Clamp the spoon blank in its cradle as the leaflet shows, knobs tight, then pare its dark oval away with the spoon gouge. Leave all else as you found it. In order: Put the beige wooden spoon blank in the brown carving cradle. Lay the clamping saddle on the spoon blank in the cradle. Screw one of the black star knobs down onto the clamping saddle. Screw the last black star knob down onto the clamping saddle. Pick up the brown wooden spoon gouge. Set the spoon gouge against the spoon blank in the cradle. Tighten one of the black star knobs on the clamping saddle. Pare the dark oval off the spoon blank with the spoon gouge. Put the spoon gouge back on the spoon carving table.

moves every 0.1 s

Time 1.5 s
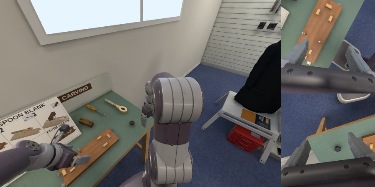C539 R513633348500600500422500438094e515539291 L429632303515590540591503458094e439537228 E461539

R500499499 L500499499
E510503
E535510
E568519
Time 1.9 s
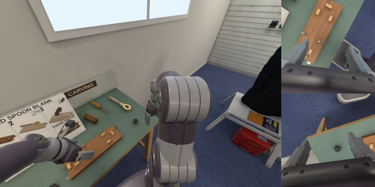C541 R523633347500600500417500444094e520539289 L435631309518590539587503451094e440537233 E465540

E597527
E613531
E611531
E591525
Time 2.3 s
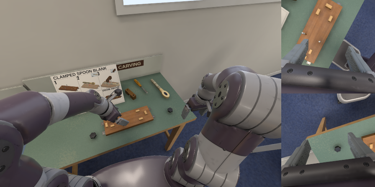C548 R573630324500600500401500487094e545536274 L478629329534590527557503418094e448534259 E492548

E557516
hold
hold
hold
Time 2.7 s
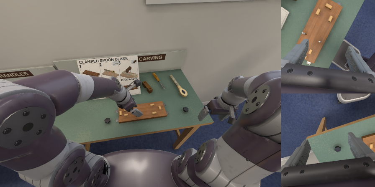C550 R586629313500600500400500501094e551535267 L492628331537590522544503410094e453533266 E500550

hold
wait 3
R499495500e500495500 L500495500e500495501
R499487500e500487500 L500487500e500487501
R500479499e500481500 L499479499e500481499
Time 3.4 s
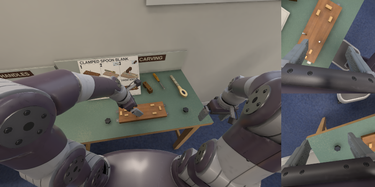C550 R586629313500600500400500501094e551535267 L493628331537590522544503410094e453533266 E500550

R500474499e499478498 L499474499e499479497
R499474499e499479498 L499475500e499479498
R499477500e500480499 L499478500e500479500
R500480500e501480501 L500480499e500479501
